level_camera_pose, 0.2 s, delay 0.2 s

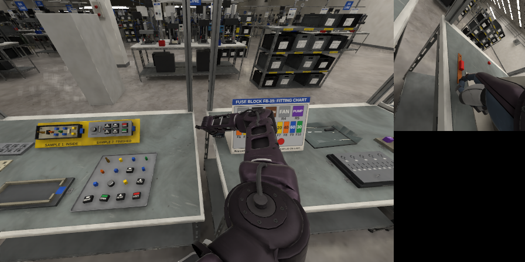R 122 577 570, 11 99 -12, 59 3 80, 0, tips 28 65 79, 24 94 101, 4 34 54, -8 32 49, -19 31 45. Base. Head -49 41. Camera 589, 0 66 75, 100 0 0
R531644393511599488559503580000t500500500i500500500m500500500r500500500l500500500 B500500500 E500500

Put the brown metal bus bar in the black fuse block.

R531645379501599488566509575000i499488504r500499500
